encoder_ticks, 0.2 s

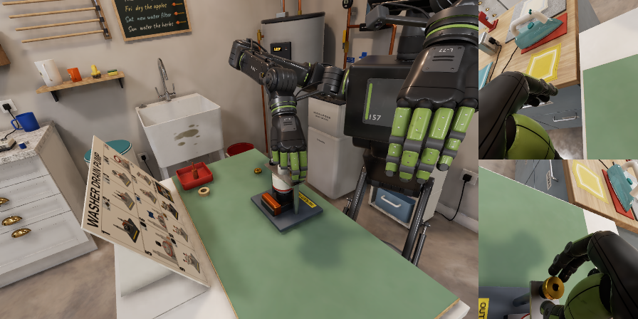R joints 128 49 -118 117 95 -47 29, 458 -125 159, 1 1 -100, 77 64 1, 30, tips 15 24 124, 23 70 125, 6 70 125, -10 40 66, -21 39 60. L joints 101 24 -59 90 65 -108 55, 527 94 304, 0 0 -100, -100 0 0, 96, tips 15 12 123, 21 -106 124, 4 -106 125, -13 -107 122, -28 -104 102. Torso joints 404. Base. Camera 911 131 496, -62 -61 -49, -64 76 -12
3499,2604,705,3376,3127,1516,2374,30,15,24,124,23,70,125,6,70,125,-10,40,66,-21,39,60,3197,2317,1378,3068,2786,817,2678,96,15,12,123,21,-106,124,4,-106,125,-13,-107,122,-28,-104,102,404,0,0,2048

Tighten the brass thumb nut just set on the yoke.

3340,2637,877,3291,3278,1443,1997,30,15,24,125,23,70,125,6,70,125,-10,40,66,-21,39,60,3196,2318,1377,3069,2786,818,2678,96,15,12,123,21,-106,124,4,-106,125,-13,-107,122,-28,-104,102,405,0,0,2048
